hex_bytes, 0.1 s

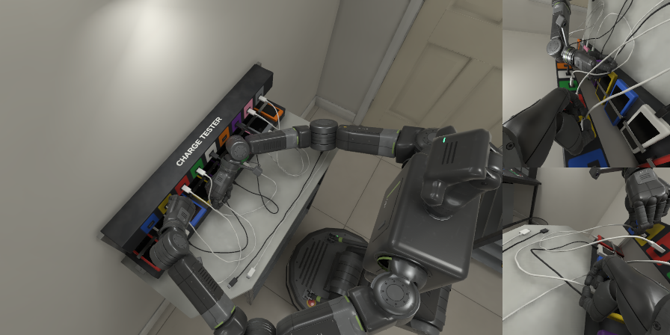R -113 996 391, -3 97 -23, -63 -20 -75, 0, tips 17 39 105, 19 55 107, 6 44 68, -10 41 60, -22 40 54. L -246 867 323, -58 71 40, -57 0 -82, 0, tips 19 -36 105, 19 -58 107, 7 -43 69, -10 -41 61, -21 -39 55. Base. Camera 1049, -1 88 48, 100 1 0

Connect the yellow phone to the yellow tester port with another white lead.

81F80C7C0800800800DD28037E68068028157FE7FC7ED7F08008008008008008007DB7FD7CA800800800DBE7F381F7FB7F77E77F8800800800800800800800800800800800800
